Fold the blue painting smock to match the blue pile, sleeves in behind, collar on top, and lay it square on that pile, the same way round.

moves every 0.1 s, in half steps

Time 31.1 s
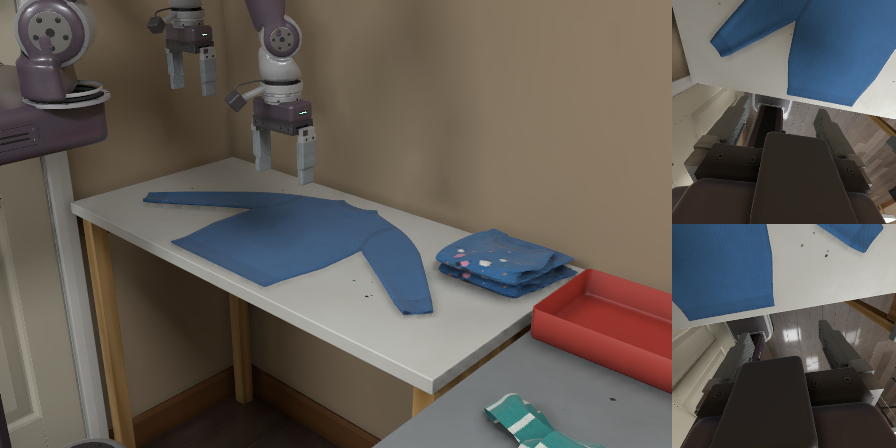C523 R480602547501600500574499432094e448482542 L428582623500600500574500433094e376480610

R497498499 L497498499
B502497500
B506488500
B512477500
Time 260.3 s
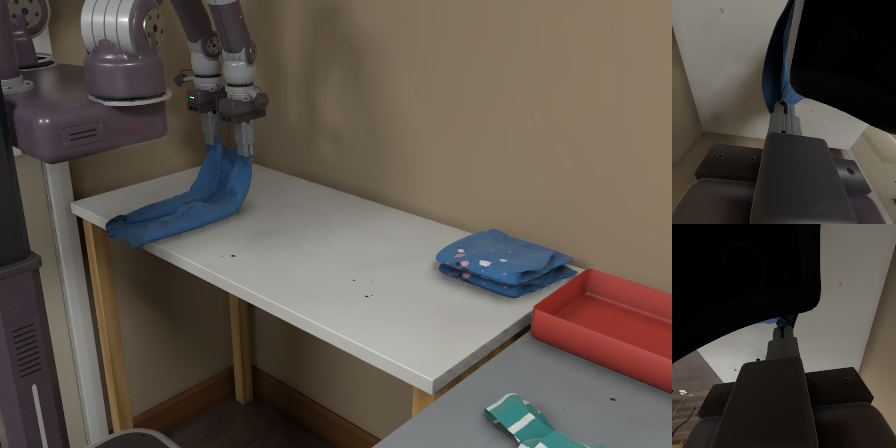C523 R449625653502600502568498573002e436512610 L427625673500600500432500427003e400507650

R498496497
hold
hold
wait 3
R499498498
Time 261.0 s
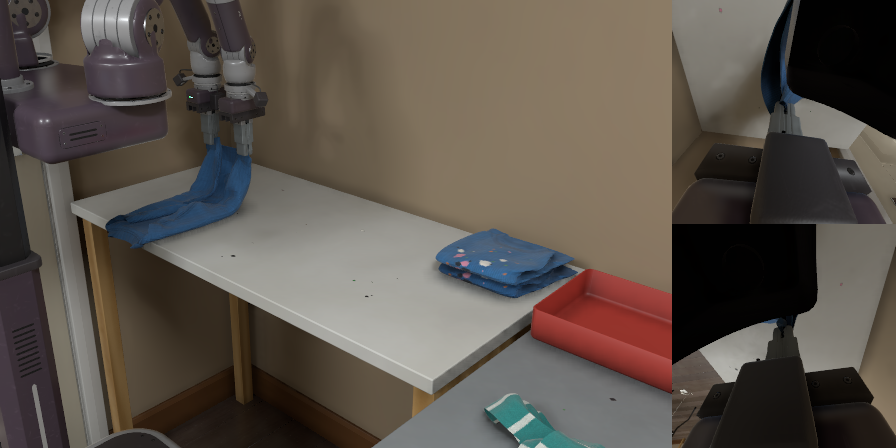C523 R449624653502600501568498573002e436512610 L427625673500600500432500427003e400507650

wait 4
R499498498
hold
B496500500
B485500500
B471500500
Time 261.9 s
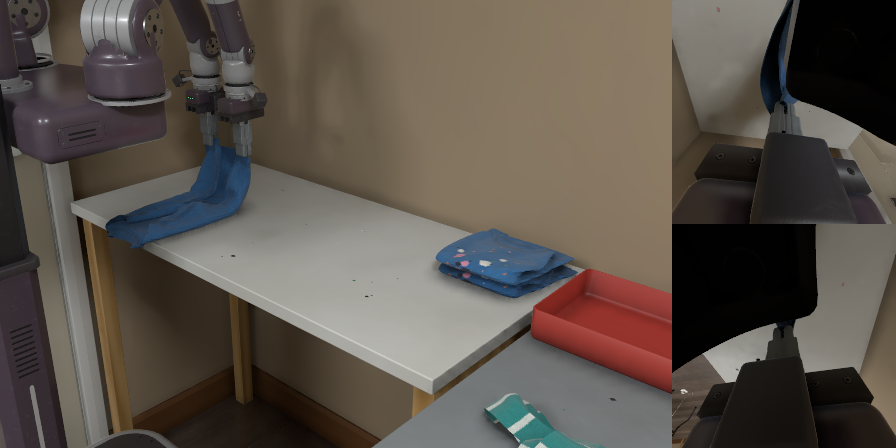C523 R448625652501600501568498573002e434512608 L426625673500600499432499427003e398507648

B457500500
B447500500
L496494493502500499500 B443500500
B445499500
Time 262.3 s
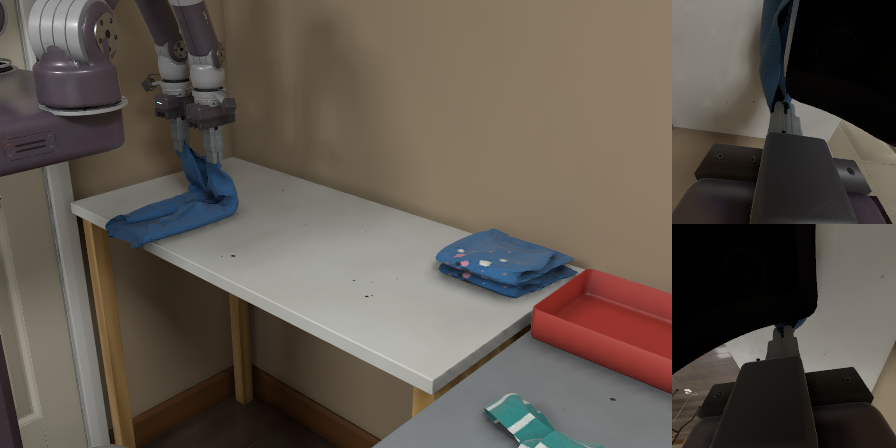C523 R432624635502600502568498573002e419512592 L410624655500600500432500427003e383506632

B451499500
B462500500
B476500499
B491500500
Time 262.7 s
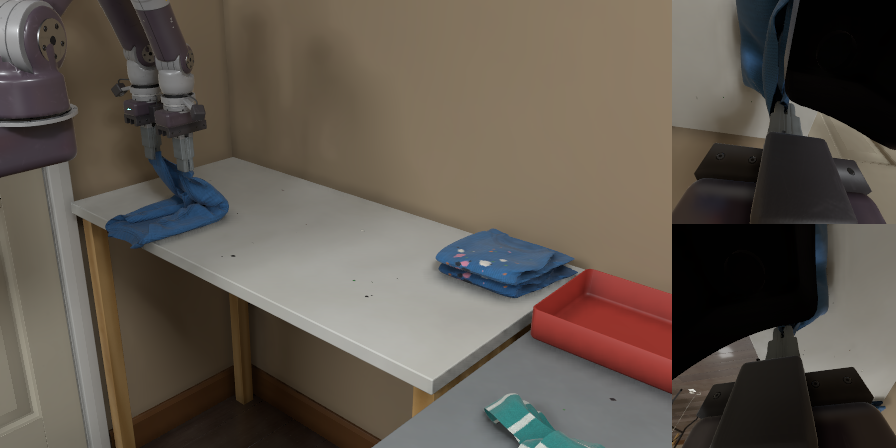C523 R421624623502600502568497573002e408512580 L399624643500600500432500427003e372507620

hold
hold
hold
hold
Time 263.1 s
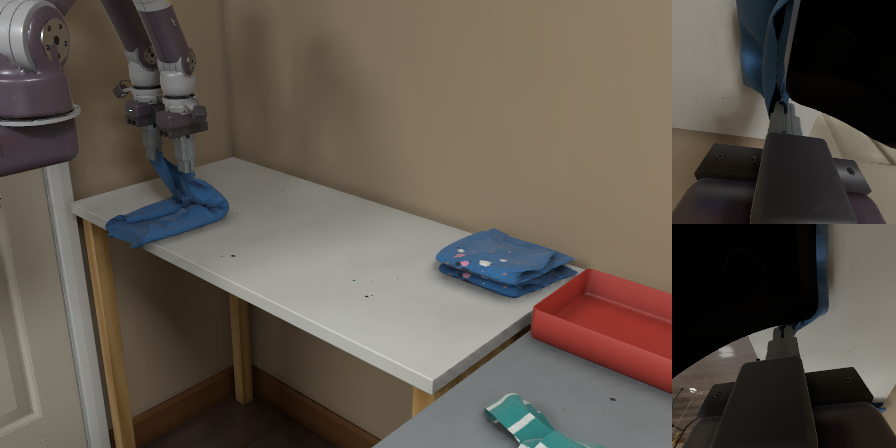C523 R421625623501600501568498573002e408512580 L399625644500600500432499427003e372507620

hold
hold
hold
hold
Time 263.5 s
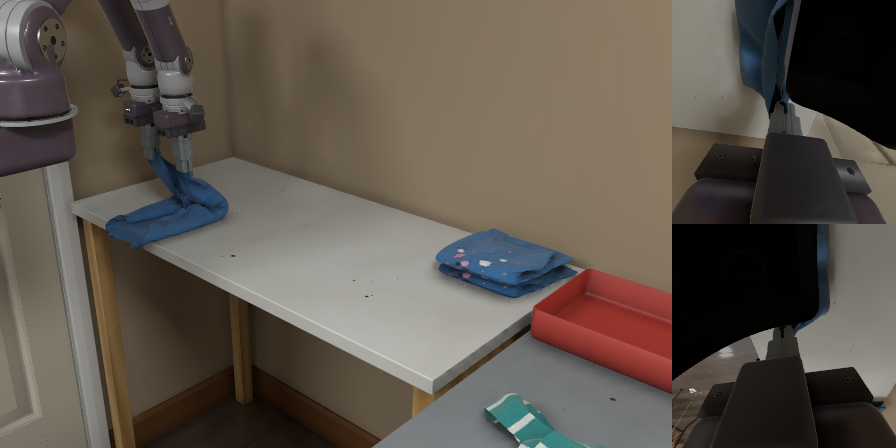C523 R421624622502600502568498573002e408512580 L398624643500600500432500427003e372507620

hold
hold
hold
hold
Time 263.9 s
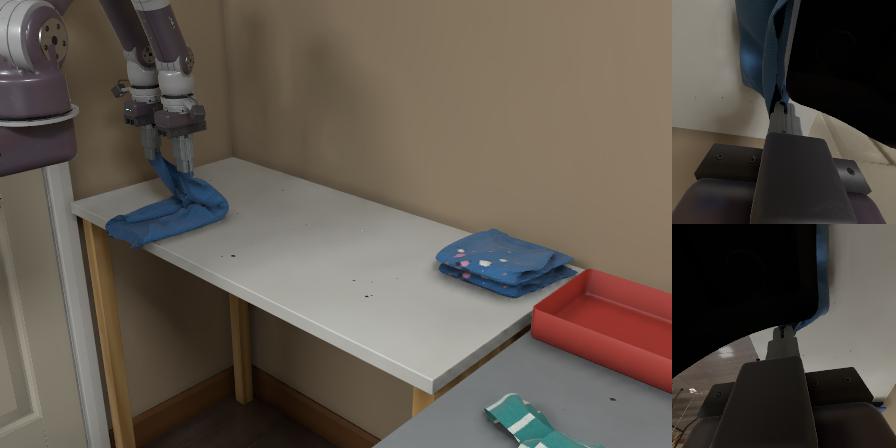C523 R421624622502600501568498573002e408512580 L399624643500600500432500427003e372506620

hold
hold
hold
hold
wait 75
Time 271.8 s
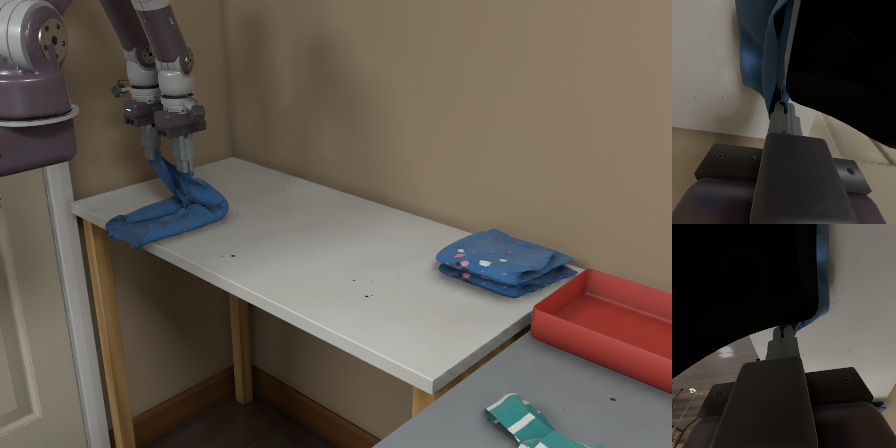C523 R421624623502600501568498573002e408512580 L399624643500600500432500427003e372507620

R497498495 L497498495502500499500
R493498492501500502500 L493498492
R491498489 L491498489503500496500
R490498487503500501500 L490500487504500495500
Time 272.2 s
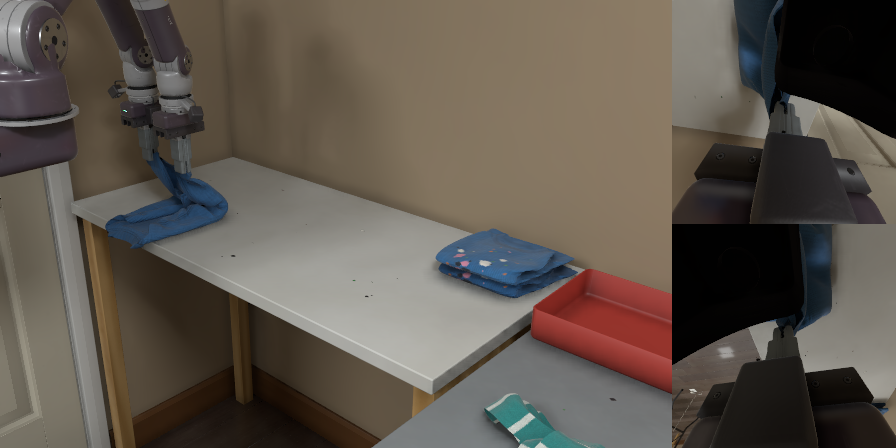C523 R419624621501600502568498573002e408511579 L397625642502600502432502427003e371506619

R489500485506500499500 L488500486504500495500
R487502485506500499500 L488500486504500495500
R486502483508500498500 L487502485504500495500
R486504483508500498500 L486502483506500494500
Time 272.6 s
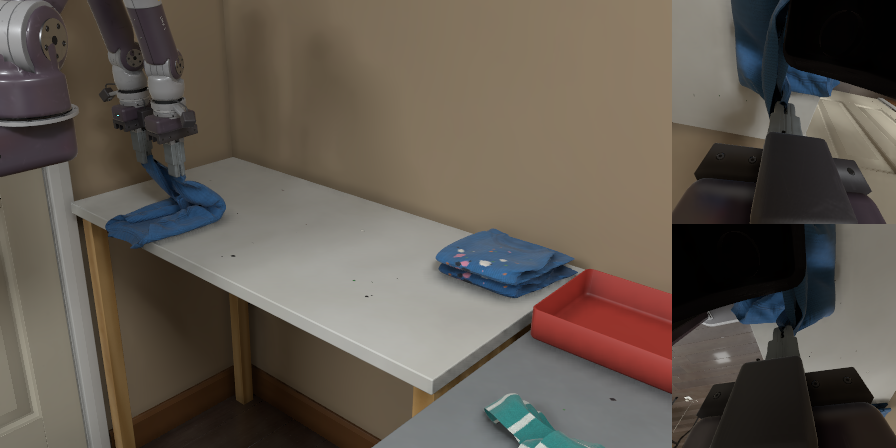C523 R417625618502600507568494573002e406509578 L395625639505600504432507427003e370504618

R486504483508500498500 L485504481505500493500
R485506481509500500500 L485506481505500493500
R485506481511500499500 L485506481505502493500
R485506481511500499500 L485506481507502492500
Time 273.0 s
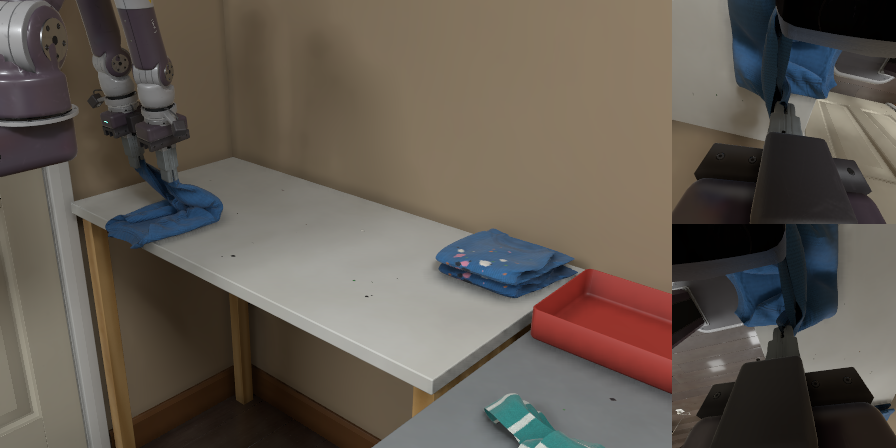C523 R413627615503599514568487572002e405508576 L391627635511599509432514428003e369503616

R484510479511500499500e497498499 L484510479507500492500e488508486
R484512479511500499500 L484512479507500492500e489510488
R483514478511500499500 L483512482507500492500
R482516480511500499500 L482516480507500492500
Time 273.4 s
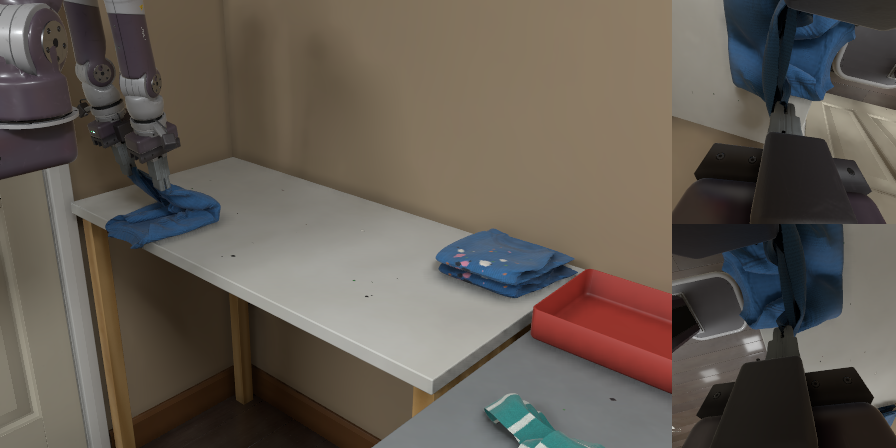C523 R410629611504598521568482571002e403508575 L388629632517598514433521429003e367505614

R483520482511500499500 L484520479507500492500
R485522481511500499500 L485522481507500492500
R487522480511500499500 L486522483507500492500
R487522482511500499500 L487522485507500492500
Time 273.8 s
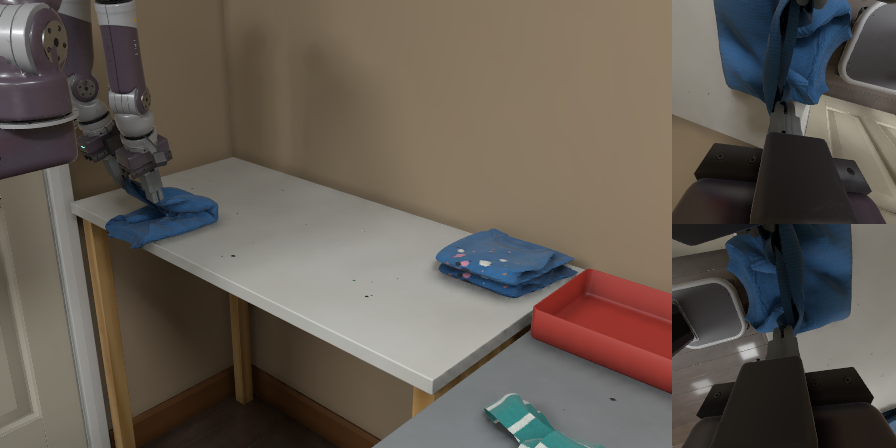C523 R407634607505596529568475569002e401512575 L385634628522596518435529430003e367510614

R488522486511500499500 L488522486507500492500
R489522488511500499500 L489522488507500492500
R491520489510500497500 L491520489507500492500
R491520489509500492500 L491520489507500492500
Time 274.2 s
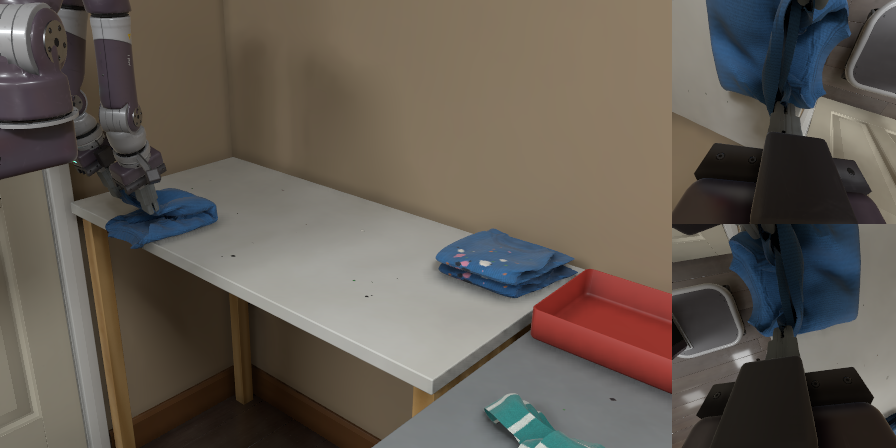C523 R405640605508593537567468567002e399517576 L382640626529593523437537432003e368516614

R492518491509502491500 L491520489508500493500
R495516491506502490500 L493518492509500495500
R497518490504502491500 L493516492507500496500
R496516493504502491500 L493514492505500497500
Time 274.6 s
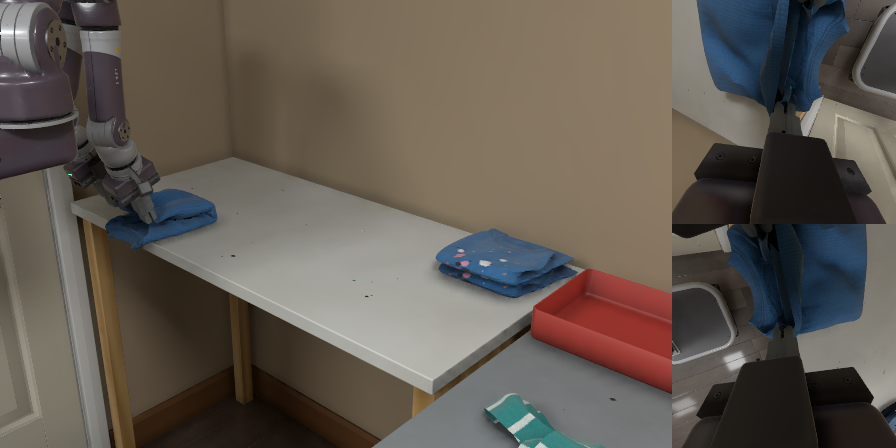C523 R404644603515590540566461564002e395522577 L381644624532590528439543434003e369523613

R496514493504502491500 L495512496504500495500
R497510495504500491500 L497512495504498495500
R497510495503500494500 L497510495505498497500
R498508497503500496500 L498506497
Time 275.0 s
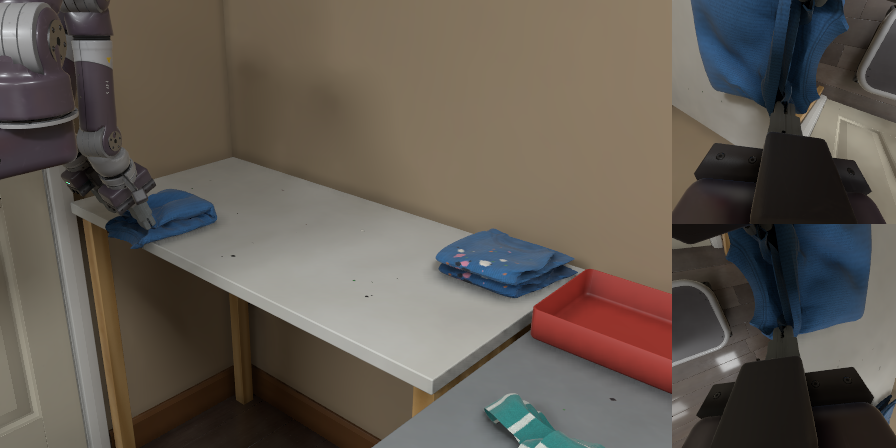C523 R403647602520588542564456563002e391526578 L380647624534589531440546435003e370527612

R498504497501500497500 L499502498502500499500
hold
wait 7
R501498497
hold
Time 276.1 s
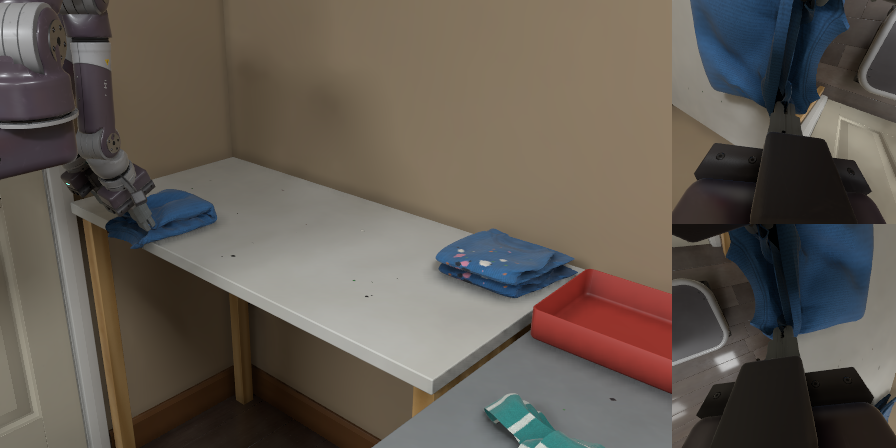C523 R403647602520588542563455563002e391527578 L380647624534588532440547435003e370528612

hold
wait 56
R498500497501502497500 L498500497502500499500
R495502496500502496500 L497502495503500498500
R494502494501502493500 L494502494503500498500
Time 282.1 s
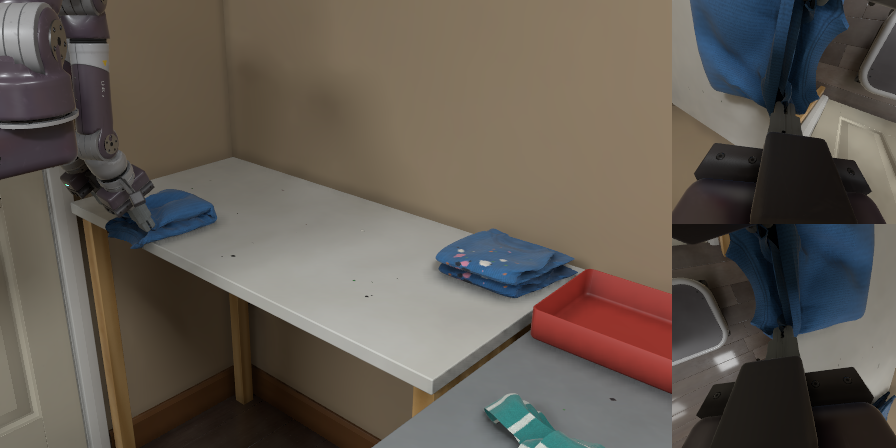C523 R403648602522588542564454562002e389528578 L380648623535588532440547435003e370529612

R496502493500502491500 L493502492504500500500
R496502493500502491500 L494502494504500500500
R494502494501500493500 L495502496503500498500
R496500497500500496500
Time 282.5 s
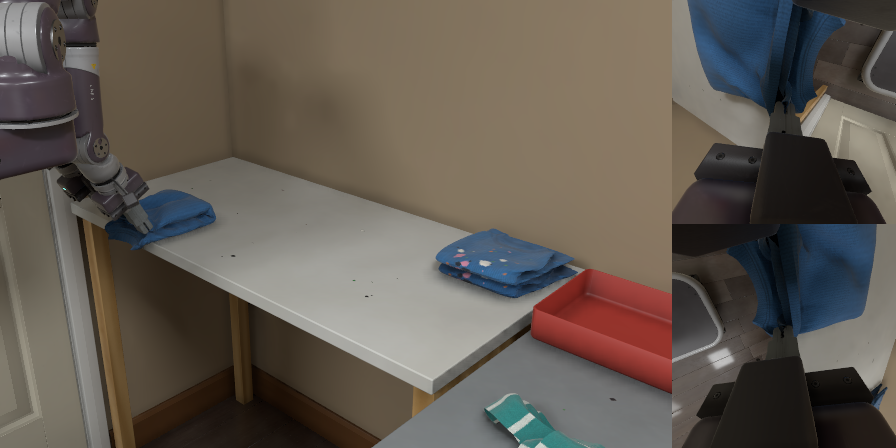C523 R402649601528587542561451562002e385530579 L379649622535587535441550436003e371531610

hold
hold
hold
hold
hold
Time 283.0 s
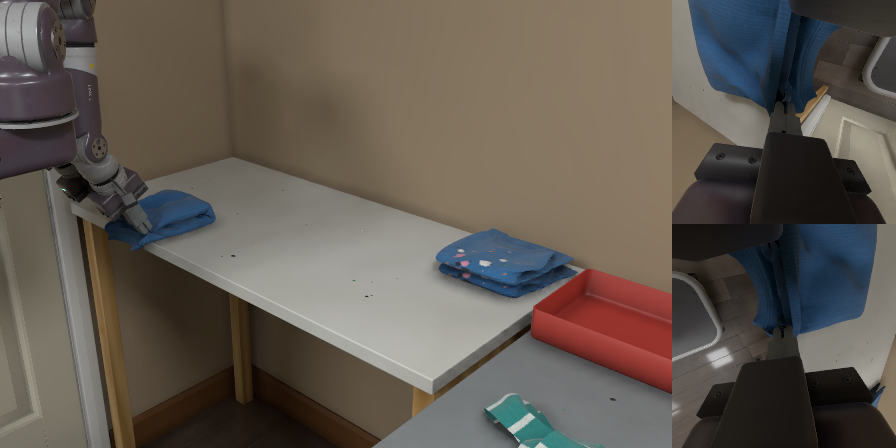C523 R401649601529587541561450562002e384530579 L379649622536587535441550437003e371531610

R499498498500500500513 L499498498500500500513
hold
hold
L501500497
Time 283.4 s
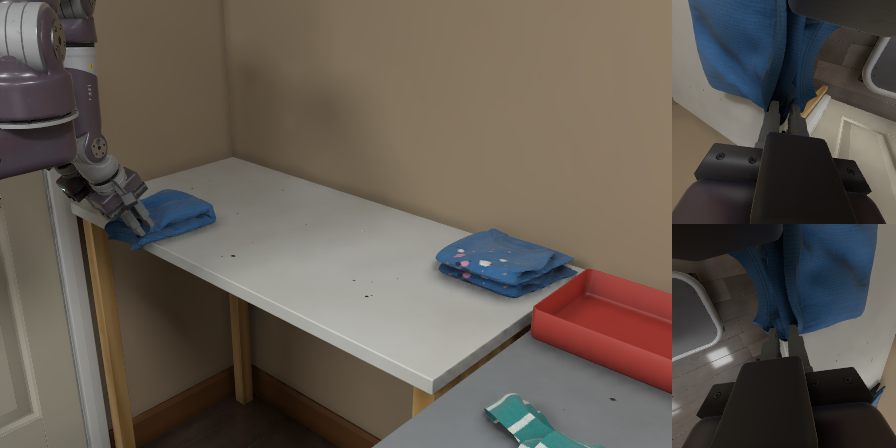C523 R401649601529587541561451562015e384529579 L379649622536587535441550437016e370531610

R500498496 L500498496
R496496493 L496494493
R492490491501500497500 L491490489
R488484486500502496500 L488484486503500501500
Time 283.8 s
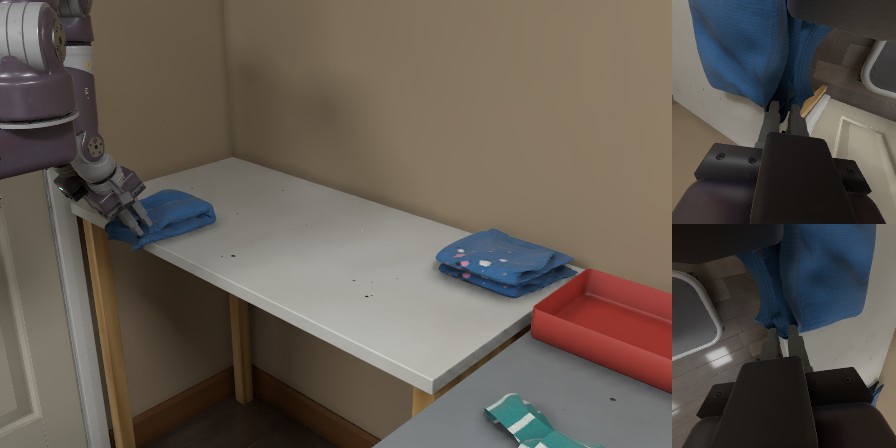C523 R400647600530586541561450562015e383529578 L377647621536587535441550437016e371530610

R487480485498502497500 L487480485
R490476487499502494500 L489476488503498498500
R495474491499502494500 L493474492
R497474495499500494500 L498474497503500498500
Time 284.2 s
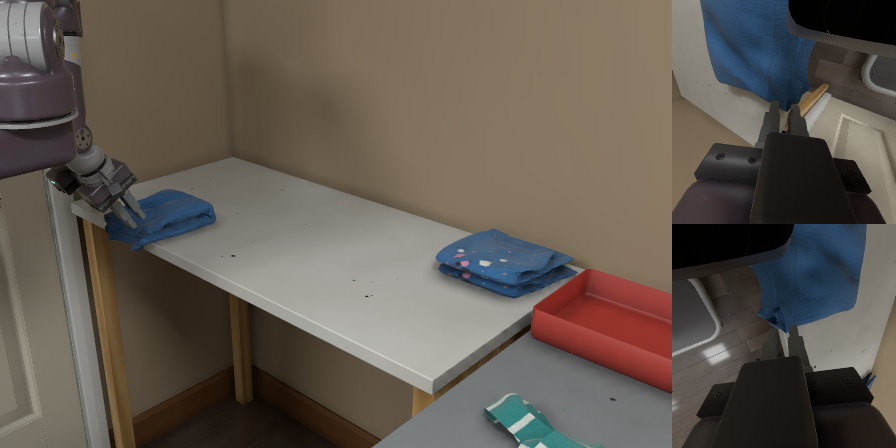C523 R398642597534585540559448562015e378525577 L376642619536586537442552437016e371527607

R498474497499500494500 L499474498
R499478498498502497500 L499476498503500501500
R500482500499502498500 L501482497
L501490497
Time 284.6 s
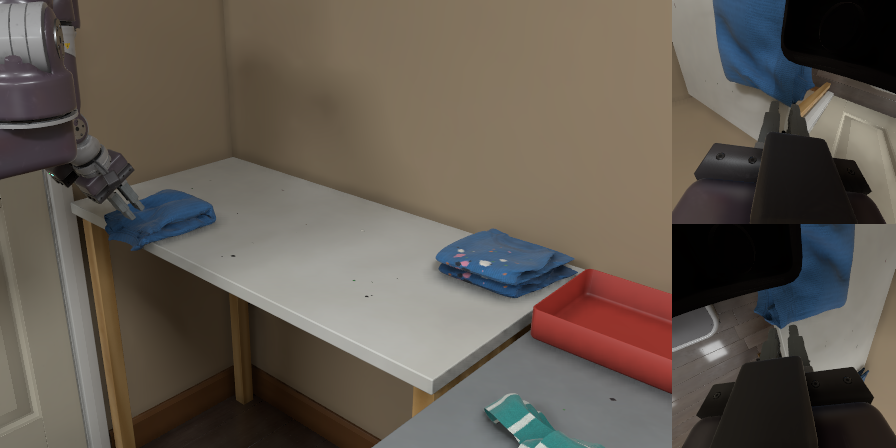C523 R398638597536585539559447562015e377520576 L376638619536585538442553438016e370522606

R499496498
hold
hold
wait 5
B495500500
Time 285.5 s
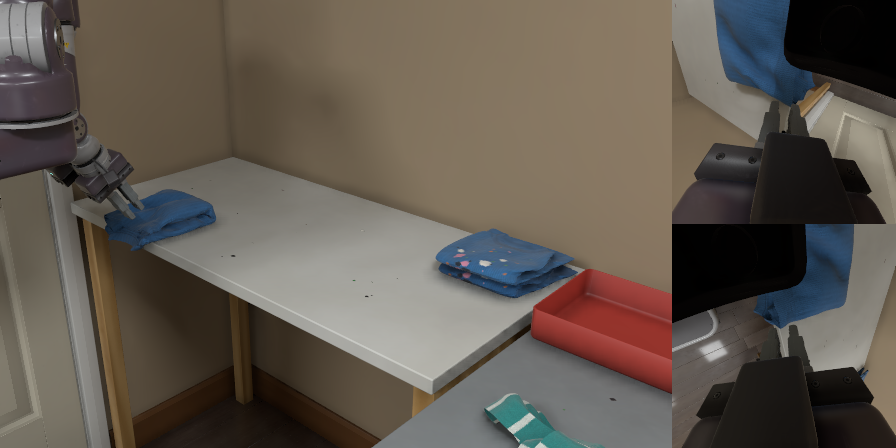C523 R398638598536585539559447562015e377520576 L376638619536585538442553438016e370522606

B484500500
B473500500
B473500500
R496496493 B484500500
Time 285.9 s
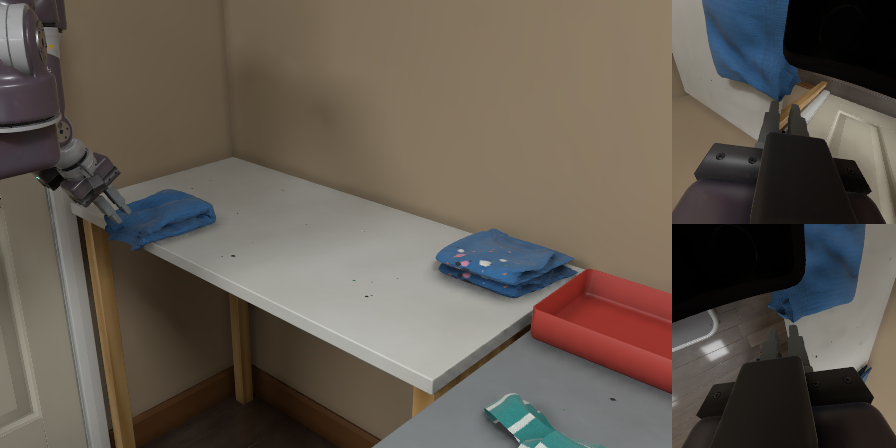C523 R392638590536585539558447561015e370520570 L369638612536585538442553438016e364522599

hold
R512504509498500501500
R510504510
hold
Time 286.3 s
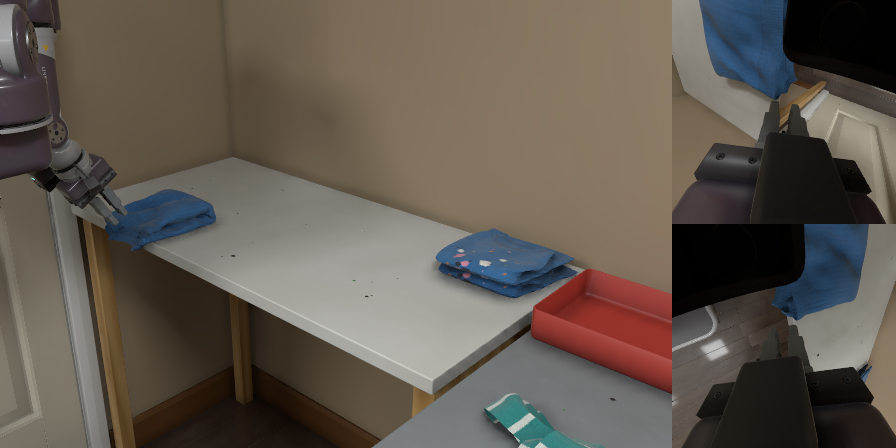C523 R392638591536585538559448562015e370520569 L369638612536585538442552438016e363522598

hold
hold
hold
hold
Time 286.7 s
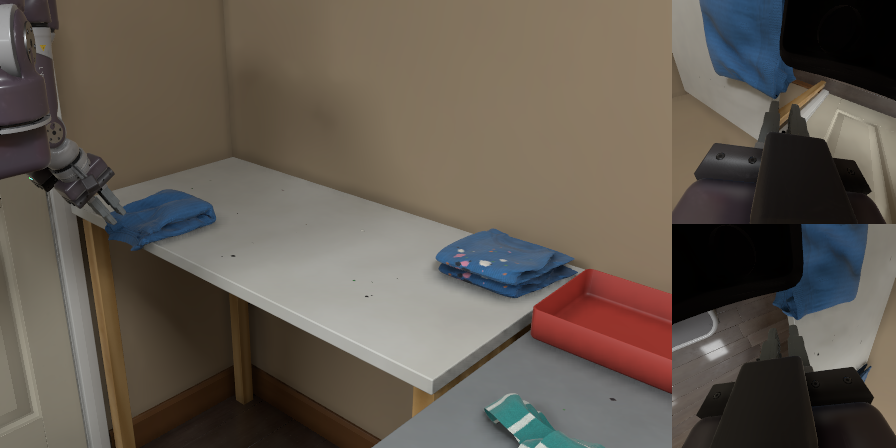C523 R391638590536585539558447562015e370520569 L368638611536585538442553438016e363522598

R506500506502500499540 L508500507502500499540
R511498512503500498540 L511498512503500498540
R516498516504500495540 L516498516504500495540
R518500520504500495540 L520500519506500494540
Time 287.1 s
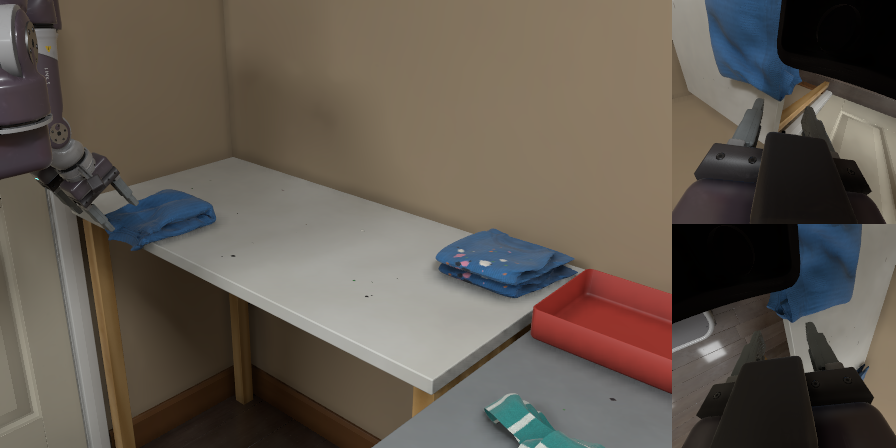C523 R394638593538584540557445561060e371521570 L371638614538584540443555439056e363522599

R521502525506500494534 L524502523506500494538
R522504527508500493500 L525504525508500493500
R521506525509500492500 L525506525509500492500
R519508521509500492500 L521508521509500491500
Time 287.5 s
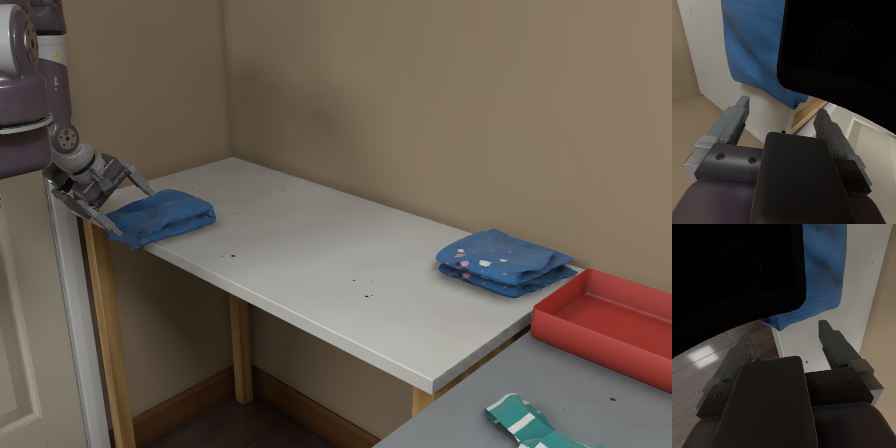C523 R398639599542579544555439558094e374524572 L376639620542579545445561442094e364526601

R515510515509500491500 L515510515509500491500
R509512509509500491500 L509512509509500492500
R502518503509498492500 L504520503509500492500
R499526498508498493500 L498528497508500493500
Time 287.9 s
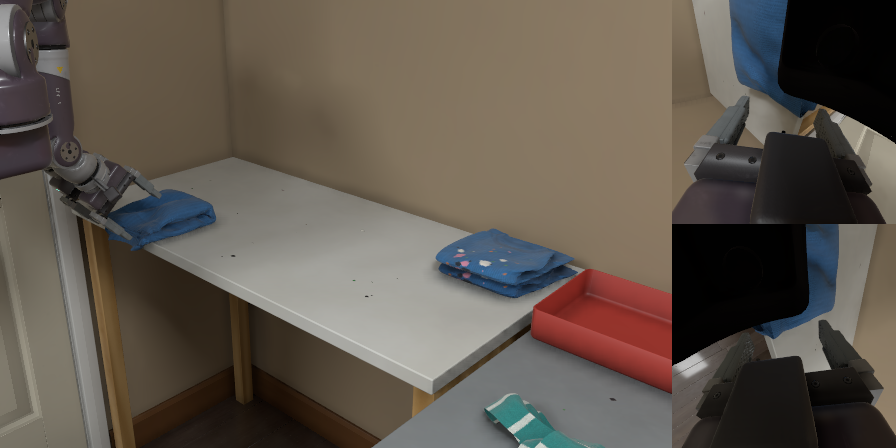C523 R401643601546574549550432554094e373531573 L379643622546573549449568447094e364533601

R498532497508500493500 L497534495506500494500
R497536495506500494500 L497538495506500494500
R497536495506500494500 L496538497506500494500
R499532498 L498534497504500495500
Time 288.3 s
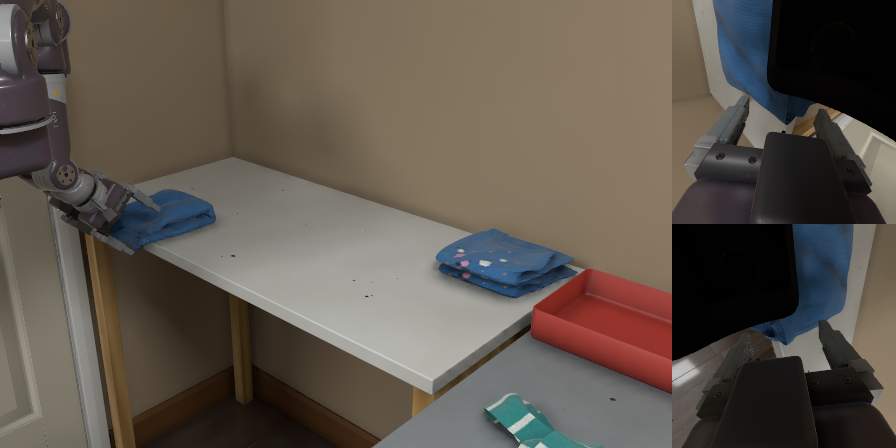C523 R400650601549570552548428551094e370542573 L378650622549570552452572449094e364544600

R499528498503500498500 L499530498503500496500
R502526499503500498500 L502526499
R502520499 L502520499502500499500
R502514499 L502514499
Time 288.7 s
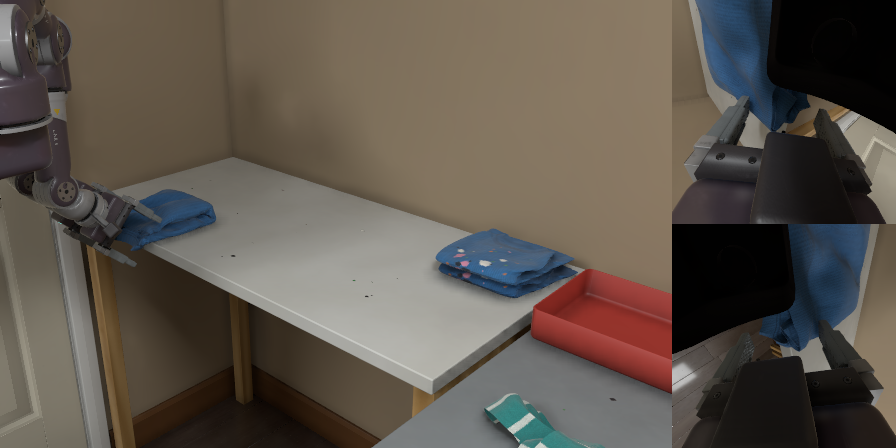C523 R401656601551567554546426549094e370549572 L378657622551567554454574451094e364552599

L502506499
L499500498
R499498498 L499498498
hold
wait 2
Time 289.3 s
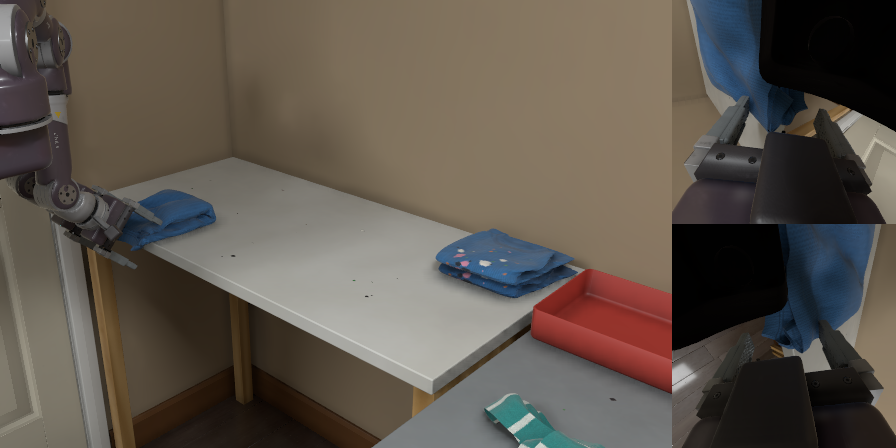C523 R401657601551567554546426549094e370550572 L379658622551567554454574451094e364553599

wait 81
R503498501 L503498501
R506498506 L506498506
R509498509 L509496509
R510496510 L510494510
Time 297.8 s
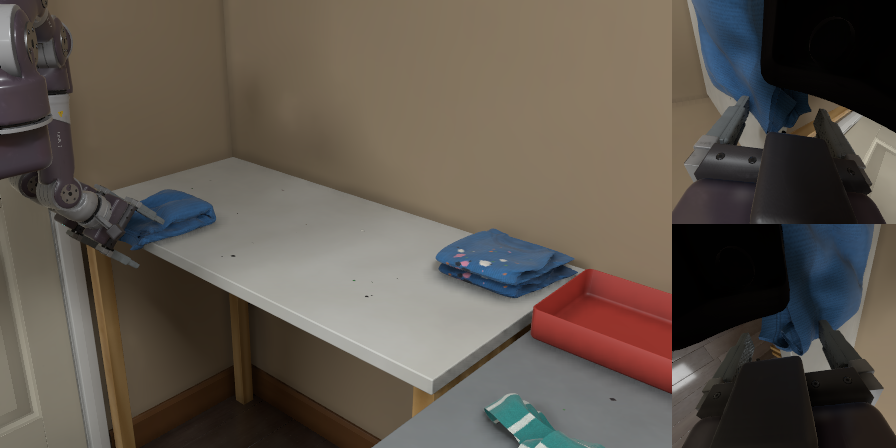C523 R402657603551567554546426549094e372549573 L380658624551567554454574451094e364552600

R511492512 L510492510
R511490512 L510488510
R512488509 L512484509
R512484509 L509480509
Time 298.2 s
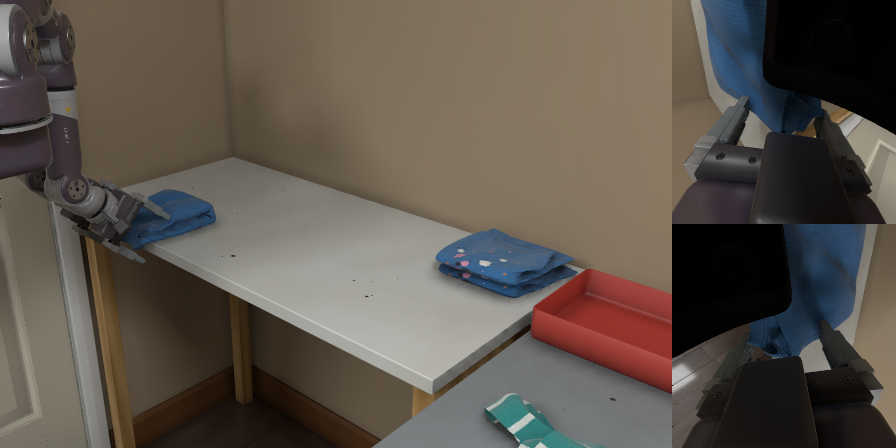C523 R405656606551567554546426549094e375548574 L382656626551567554454574451094e364549602

R508482507 L507478505
R505480504 L504478503
R502480499 L502480499
R499482498 L499482498
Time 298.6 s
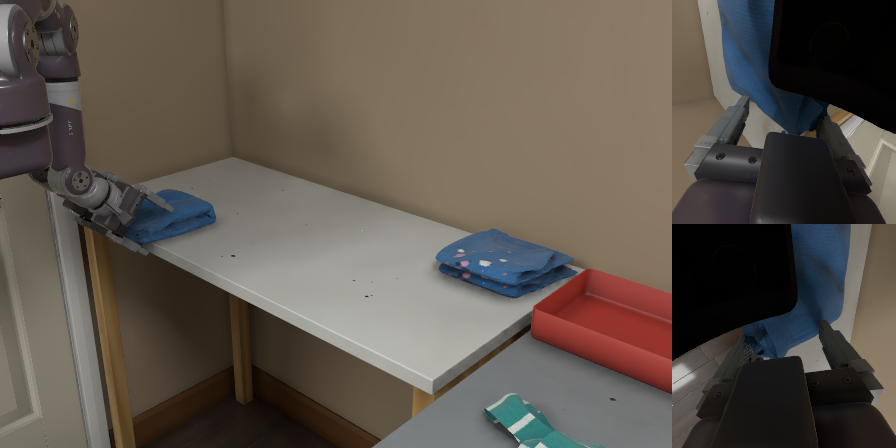C523 R406652607551567554546426549094e376544574 L383652627551567554454574451094e364545602

R499486498 L499484498
R499488498 L499488498
L499494498
hold
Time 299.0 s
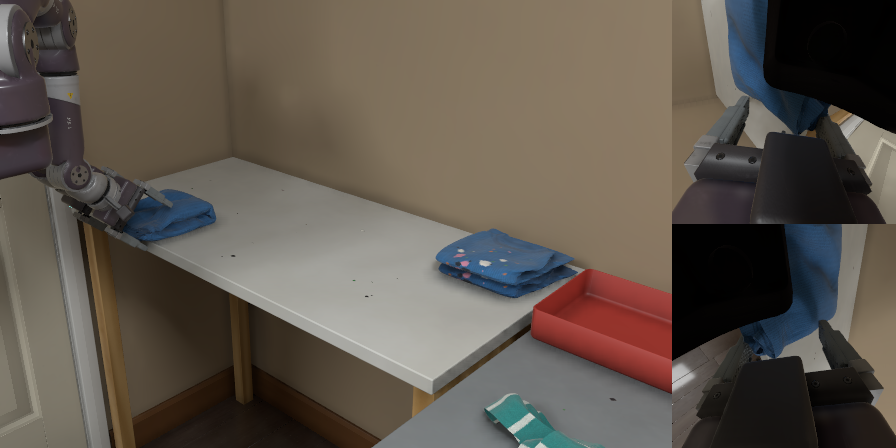C523 R406650607551567554546426549094e376542574 L383650627551567554454574451094e364543602

hold
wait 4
R499498498500500500460 L500498496500500500460
R498500497500500500460 L498500497500500500460
R497502495502500499460 L497502495500500500460
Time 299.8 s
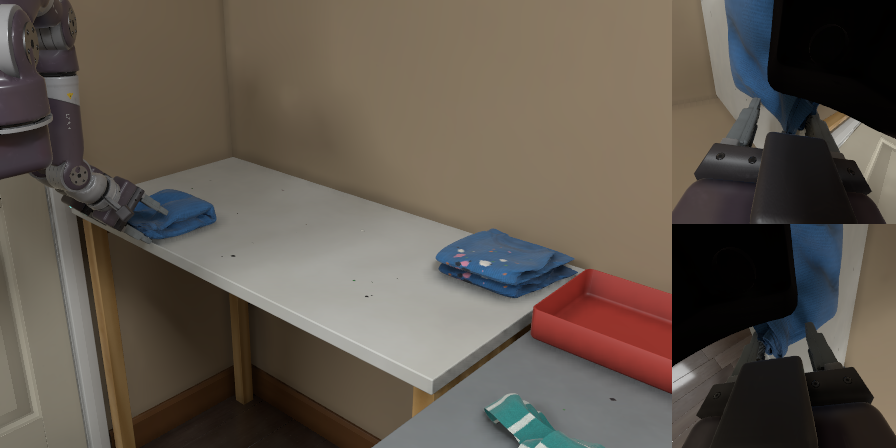C523 R406650607551567554546426549050e376542574 L383650627551567554454574451054e364543602

R497504495502500499460 L497504495500500500460
R496504493500500500460 L496504493500500500460
R496504493500500500490 L494504494500500500474
R496506493500500500495 L494506494
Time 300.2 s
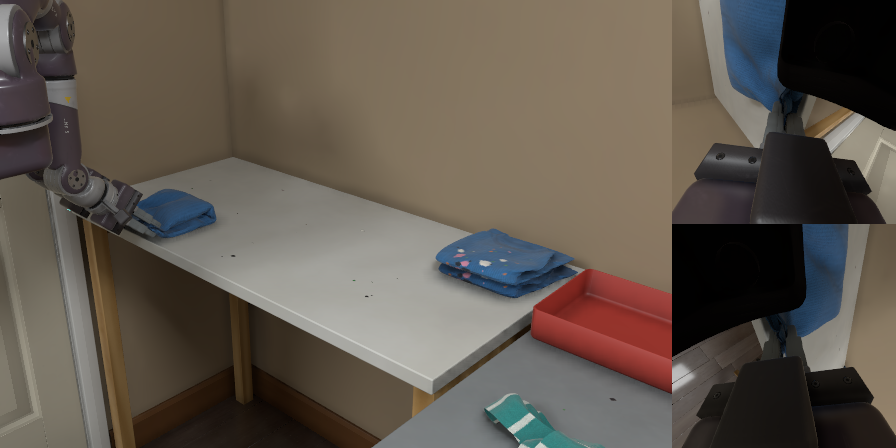C523 R405651606551567554546426549011e375543574 L382651626551567554454574451008e364544602

R495504496500500500494 L494506494
R496502497
R498502497 L497500495
hold
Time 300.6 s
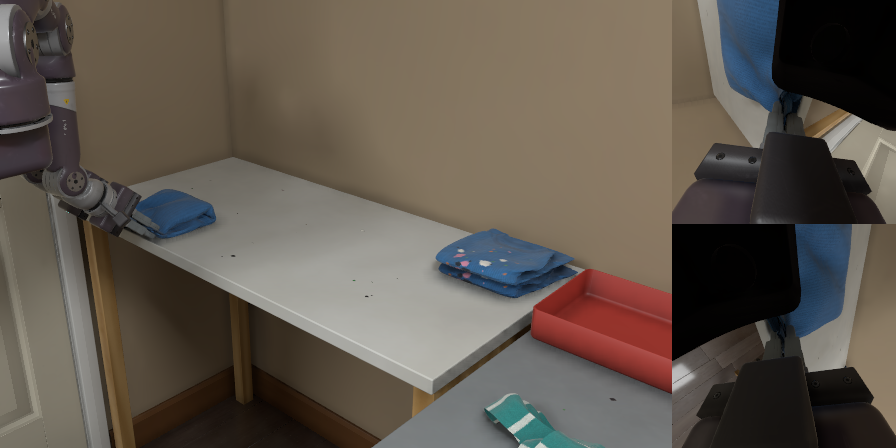C523 R404652605551567554546426549008e374544574 L382652625551567554454574451008e364545602

hold
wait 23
R499494498500498504500 L500496500498500501500
R499490498499498507500 L502490499497500502500
R502488499499498510500 L502486499493502504500
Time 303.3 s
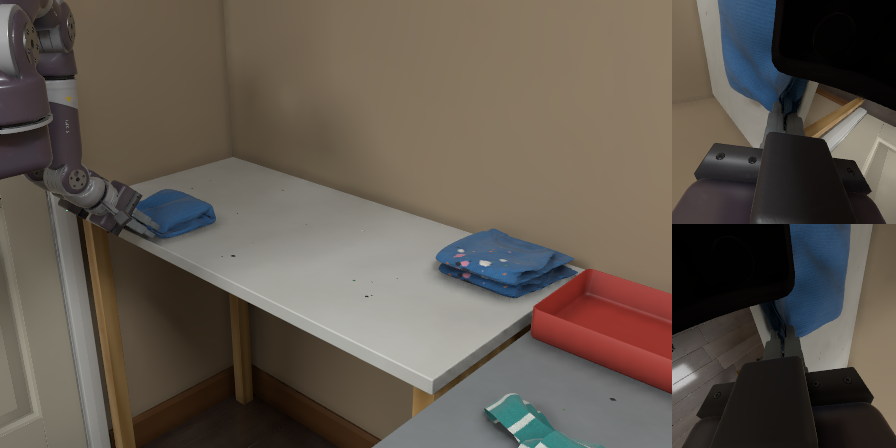C523 R404651605549569554547427549008e375543574 L382651626550568553454573450008e364544602

R502486499500496512500 L502486499493502504500
R500482500501496513500 L503484501492500507500
R502480499497496515500 L503480501491500508500
R502478499495496516500 L503478501490502506500
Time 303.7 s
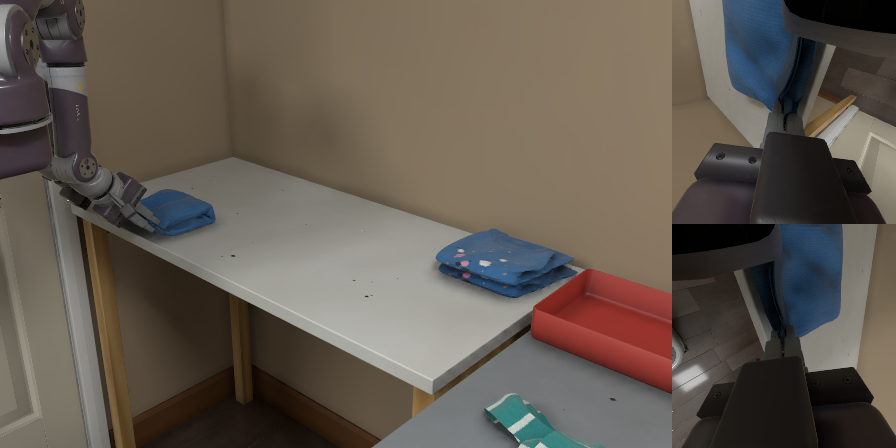C523 R404648605541573555552432551008e381536573 L382648626548573549451569446008e363537604

R502478499495496516500 L501476502488502507500
R501476502494496517500 L501474502487502510500
R501474502493496520500 L504472503487500510500
R503472501493496520500 L504472503487500510500
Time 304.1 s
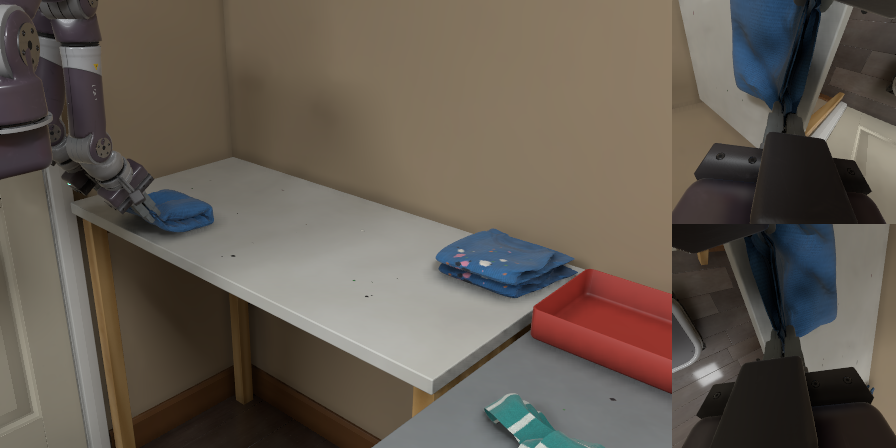C523 R405643606528580552560443556008e388527572 L383643627544580541446559440008e362527606

R503470501490496519500 L504470503485502511500
R502470503487496519500 L504470503485502513500
R502468503485498518500 L504470503485500513500
R504468503484498516500 L504468503485500515500
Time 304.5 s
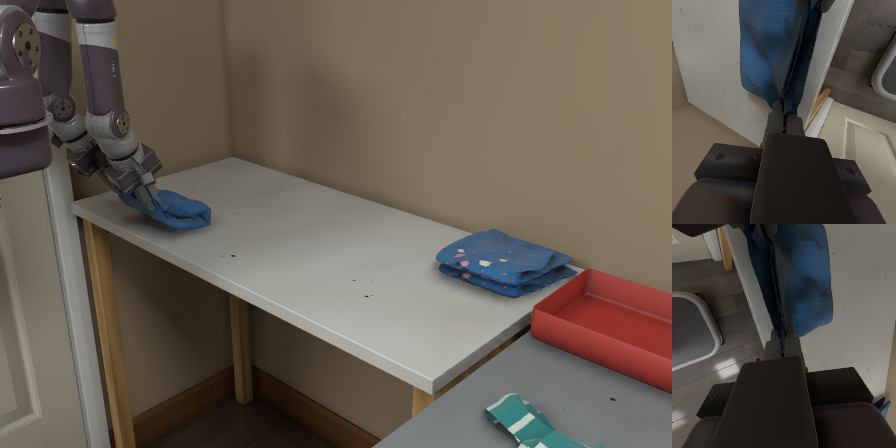C523 R406636607515588545565457562008e395517569 L384636628536588531441548435008e360516608

R504466503482498513500 L505466504485500515500
R505466504480498509500 L505466504484500516500
R505466504479500507500 L505466504485500518500
R505466504478500506500 L505466504486500517500
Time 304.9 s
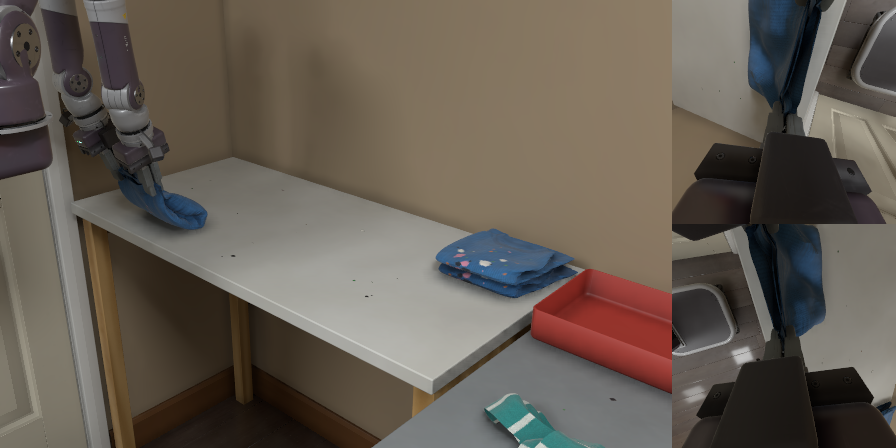C523 R407629608508594532567471568008e397509568 L385629629525594521436533430008e359507607

R505466504478500506500 L504466503486500517500
R503466505481500504500 L502466503488500516500
R502466503486500503500 L504466503489500513500
R501466502488500502500 L504466503491500509500
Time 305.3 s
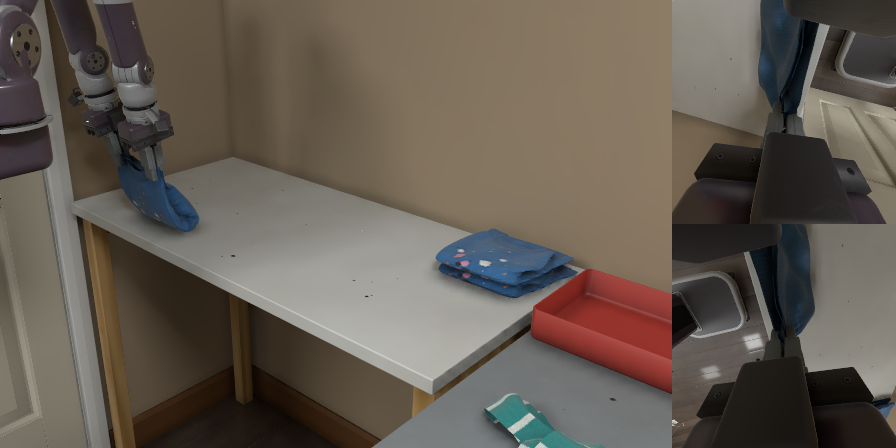C523 R408623609505598520568482571008e398504567 L386623630516598513433520428008e359500607

R503468501490500503500 L504468500493502508500
R503470501490500503500 L503470501493500508500
R503472501490500503500 L503470501495500507500
R501472502492500502500 L500472500495500507500
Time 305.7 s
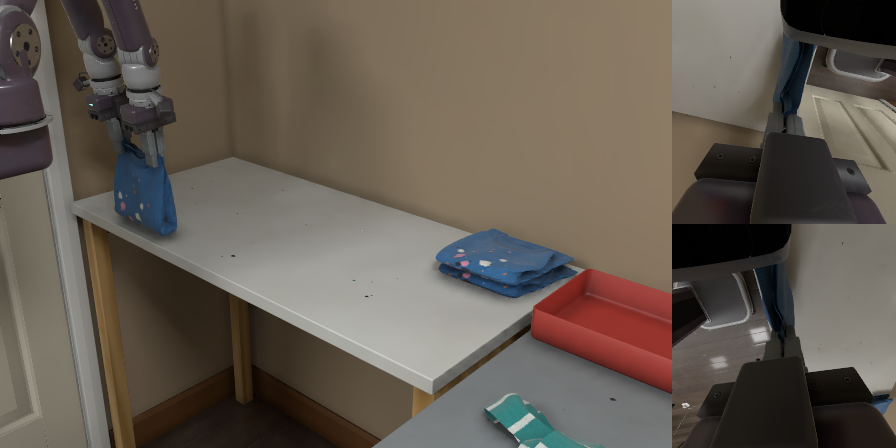C523 R409616610503599511568490572008e398500566 L387616631509599508432512428008e358496606

R500472500492500502500 L500472500494500506500
R500474500492500502500 L500474500494500506500
R502476499492500502500 L502476499495500507500
R502480499494500501500 L502480499497500506500
